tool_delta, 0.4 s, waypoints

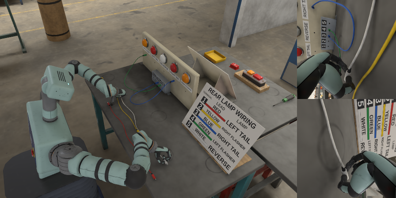R 87 1072 746, 28 82 -50, 89 -3 46, 1, tips 15 28 90, 17 48 92, 5 36 57. L -207 1072 1302, -24 82 52, -89 3 -46, 2, tips 14 -28 90, 17 -48 91, 5 -37 57. Base. Camera 1089, 0 65 76, 100 1 0

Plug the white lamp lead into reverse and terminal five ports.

R499508418490502487499t500505499i499495498m500501496 L498492418509500514498t501496499i499504498m500500497 B500499500
